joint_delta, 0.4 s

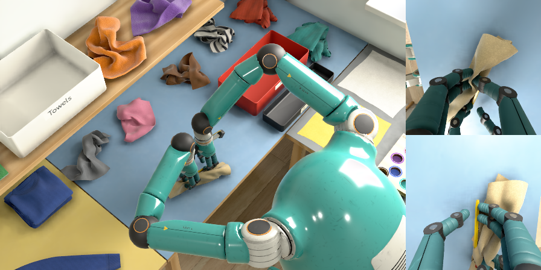R joints 143 30 -124 93 -57 48 81, 486 11 24, -1 1 -100, -98 19 1, 13, tips 0 -15 145, 12 16 147, -12 14 146. L joints 95 55 -62 110 -99 94 74, 478 117 43, 1 0 -100, 100 0 1, 0, tips 0 5 144, 12 -8 146, -12 -7 145. Torso joints 365. Base. Camera -194 726 1614, 39 -41 -82, -76 -65 -4

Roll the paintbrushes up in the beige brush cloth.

R502500499504499498503488t500507498i500494499m500495499 Lt500492496i500508497m500507497 B500500500
